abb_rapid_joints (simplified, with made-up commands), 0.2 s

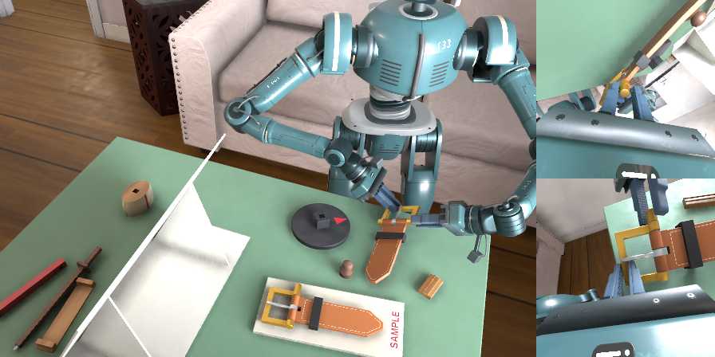R joints 35 53 -65 126 -128 35 1, 386 -45 29, 35 75 -56, 90 -43 0, 12. L joints 60 24 -66 69 -58 77 40, 470 -2 63, -37 -79 -48, 33 -60 73, 24. Torso joints 432. Base. Camera 1333 -335 979, -74 -4 -67, -5 100 0
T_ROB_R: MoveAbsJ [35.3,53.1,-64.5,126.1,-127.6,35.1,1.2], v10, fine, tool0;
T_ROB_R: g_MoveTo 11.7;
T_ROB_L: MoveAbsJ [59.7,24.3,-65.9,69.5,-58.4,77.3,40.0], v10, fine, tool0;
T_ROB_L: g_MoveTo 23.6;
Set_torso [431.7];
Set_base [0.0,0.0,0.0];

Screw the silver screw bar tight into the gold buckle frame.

T_ROB_R: MoveAbsJ [35.2,53.2,-64.4,126.1,-127.8,34.9,1.2], v10, fine, tool0;
T_ROB_R: g_MoveTo 0.0;
T_ROB_L: MoveAbsJ [61.6,25.2,-69.4,69.8,-55.6,75.4,65.8], v80, fine, tool0;
Set_base [0.0,-0.1,0.0];
